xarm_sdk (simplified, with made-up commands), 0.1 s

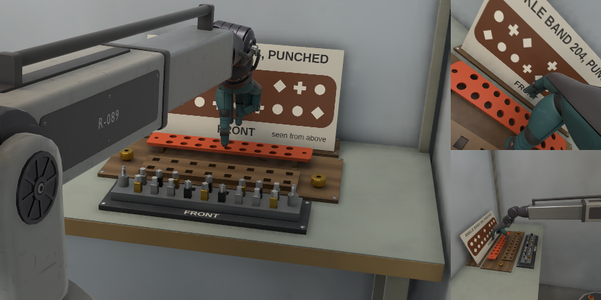R 863 229 57, 0 0 -100, 93 37 0, 87, tips 15 -4 122, 24 98 121, 6 98 123, -9 31 78, -18 32 70. Base. Camera -280 -465 604, 78 48 -41, 53 -84 3
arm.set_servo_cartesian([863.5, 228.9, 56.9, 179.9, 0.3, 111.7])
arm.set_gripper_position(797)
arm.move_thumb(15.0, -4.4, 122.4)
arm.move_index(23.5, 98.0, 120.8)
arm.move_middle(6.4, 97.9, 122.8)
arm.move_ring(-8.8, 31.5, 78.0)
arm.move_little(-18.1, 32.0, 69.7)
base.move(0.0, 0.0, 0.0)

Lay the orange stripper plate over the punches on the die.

arm.set_servo_cartesian([862.5, 229.1, 42.6, 179.9, 0.3, 111.7])
arm.set_gripper_position(652)
arm.move_thumb(15.0, 5.6, 122.4)
arm.move_index(23.5, 89.0, 122.9)
arm.move_middle(6.4, 92.9, 122.9)
arm.move_ring(-8.6, 31.0, 77.0)
arm.move_little(-17.8, 32.2, 70.2)
